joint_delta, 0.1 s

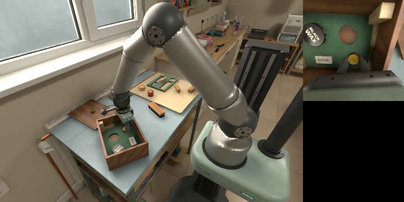R joints 59 37 -25 116 27 33 -79, 128 -446 35, 0 0 -100, -39 -92 0, 32. Torso joints 488. Base. Camera 515 -13 625, -66 -46 -60, -57 82 -1

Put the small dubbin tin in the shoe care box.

R500500500500500500500510 B500500500
